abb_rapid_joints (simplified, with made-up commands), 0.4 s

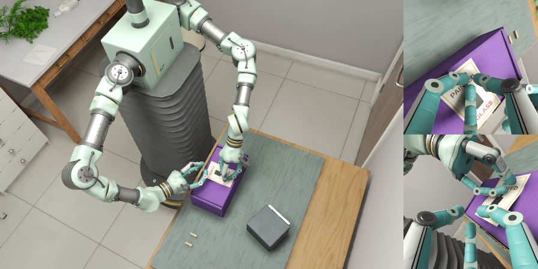R joints 62 79 -115 102 -138 -55 27, 384 -287 156, 44 89 -13, 13 -21 -97, 24, tips 0 -20 147, 17 10 147, -18 10 147. L joints 83 -12 -107 64 -93 48 -31, 481 -268 125, 1 -53 -85, 1 -85 53, 10, tips 0 13 146, 11 -6 146, -11 -7 147. Torso joints 437. Base. Camera 768 -766 1314, -33 45 -83, 88 46 -10
T_ROB_R: MoveAbsJ [61.8,79.3,-114.6,102.4,-138.0,-55.5,27.4], v10, fine, tool0;
T_ROB_R: g_MoveTo 24.1;
T_ROB_R: Set_thumb [0.0,-19.8,146.9];
T_ROB_R: Set_index [16.9,9.9,146.8];
T_ROB_R: Set_middle [-17.9,10.2,147.0];
T_ROB_L: MoveAbsJ [82.6,-11.9,-107.1,64.0,-92.7,48.3,-30.7], v10, fine, tool0;
T_ROB_L: g_MoveTo 9.8;
T_ROB_L: Set_thumb [0.0,13.2,146.2];
T_ROB_L: Set_index [10.8,-6.0,146.5];
T_ROB_L: Set_middle [-11.2,-6.8,146.6];
Set_torso [437.2];
Set_base [0.0,0.0,0.0];

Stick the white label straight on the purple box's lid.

T_ROB_R: MoveAbsJ [63.0,81.5,-114.7,103.1,-139.9,-56.3,30.1], v30, fine, tool0;
T_ROB_R: g_MoveTo 24.2;
T_ROB_R: Set_thumb [0.0,-20.5,146.9];
T_ROB_R: Set_index [17.0,10.1,146.8];
T_ROB_R: Set_middle [-18.3,10.0,146.9];
T_ROB_L: MoveAbsJ [83.1,-11.9,-107.1,64.3,-92.6,48.8,-30.3], v10, fine, tool0;
T_ROB_L: g_MoveTo 25.1;
T_ROB_L: Set_thumb [0.0,13.3,146.2];
T_ROB_L: Set_index [19.8,-17.0,150.5];
T_ROB_L: Set_middle [-17.5,-13.4,149.7];
Set_base [0.0,0.1,0.0];
